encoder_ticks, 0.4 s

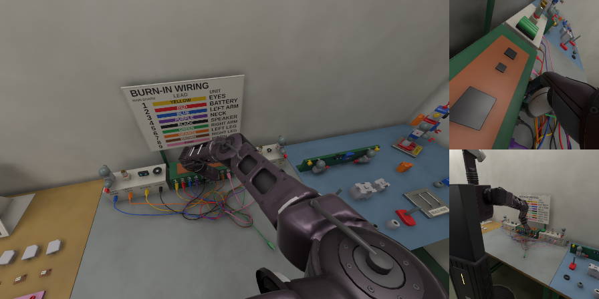R joints 73 12 -125 45 -91 75 -24, 541 -188 52, 11 13 -99, -41 -90 -16, 4, tips 10 33 103, 19 49 106, 3 50 105, -9 36 47, -18 35 43. Torso joints 751. Base. Head -28 46. Camera 118 -39 713, 61 -33 -72, -47 -88 0
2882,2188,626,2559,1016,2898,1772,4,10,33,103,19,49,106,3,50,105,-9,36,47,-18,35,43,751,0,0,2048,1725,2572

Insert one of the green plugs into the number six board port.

2900,2215,618,2636,998,2888,1822,0,18,69,81,16,27,95,4,32,95,-9,36,47,-18,34,44,751,0,0,2048,1725,2572
